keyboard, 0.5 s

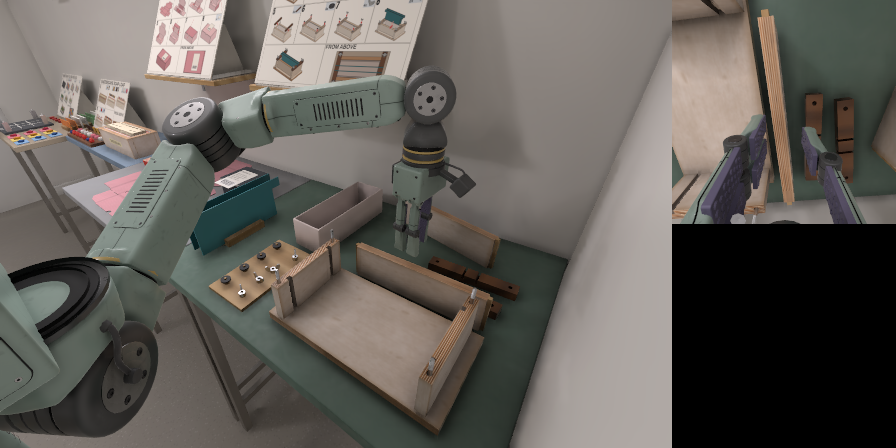R 125 339 471, -1 100 -1, 71 1 71, 36. Base. Camera 478, -3 54 84, 100 5 0

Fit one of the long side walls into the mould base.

> d4 f19 s12 q6
